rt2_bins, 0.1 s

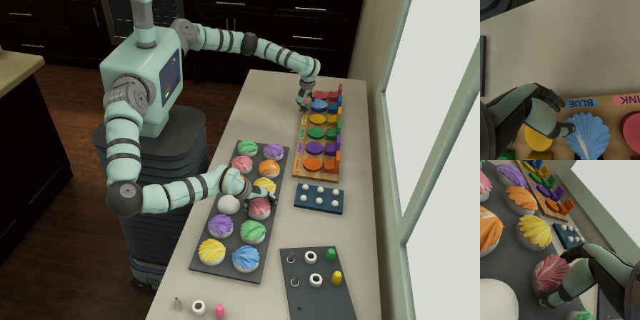R 446 -262 891, 6 5 -100, 88 46 7, 70, tips 13 -2 104, 18 82 105, 3 80 105. L 563 348 915, 50 44 -75, 61 44 66, 33, tips 13 -17 105, 18 -62 105, 3 -62 105. Base. Camera 560 -1071 1811, -16 73 -66, 98 21 -1

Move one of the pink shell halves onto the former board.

0 128 129 133 129 129 127 81 128 128 128 128 128 128 128 128 128 127 127 133 127 128 128 150 128 128 128 128 128 128 128 128 128 128 128 128
